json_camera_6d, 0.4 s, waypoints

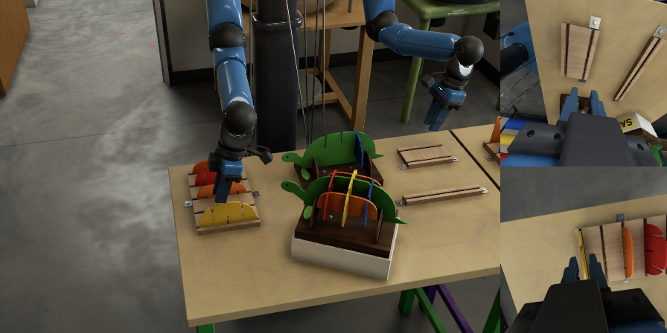R -74 69 1388, -23 80 56, -22 -60 77, 22. L 508 -120 1562, -23 80 56, 19 60 -78, 22. Base. Camera 1017, -2 -79 -61
{"right": {"position": [-0.074, 0.069, 1.388], "rotation": [-0.950, -0.054, -0.307, -0.216, -0.598, 0.772], "gripper": 0.022}, "left": {"position": [0.508, -0.120, 1.562], "rotation": [0.955, 0.073, 0.287, 0.189, 0.599, -0.778], "gripper": 0.022}, "base": [0.000, 0.000, 0.000]}

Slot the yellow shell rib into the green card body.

{"right": {"position": [-0.081, 0.072, 1.386], "rotation": [-0.954, -0.074, -0.289, -0.190, -0.597, 0.779], "gripper": 0.022}, "left": {"position": [0.509, -0.120, 1.562], "rotation": [0.955, 0.073, 0.287, 0.188, 0.599, -0.778], "gripper": 0.022}, "base": [0.000, 0.000, 0.000]}
